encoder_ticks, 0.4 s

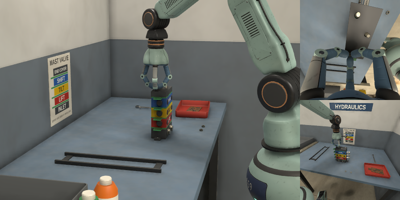R joints 52 13 102 9 59 168, 279 -358 184, 0 0 -100, -71 70 0, 8, tips 0 -12 132, 10 6 132, -10 6 132. Torso joints 199. Base. Camera 583 1232 505, -17 -96 -22, -98 17 0
2643,2198,3203,2155,2720,3957,8,0,-12,132,10,6,132,-10,6,132,199,0,0,2048

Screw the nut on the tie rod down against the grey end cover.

2642,2198,3205,2155,2719,3957,18,0,-17,132,15,8,132,-15,9,132,199,0,0,2048
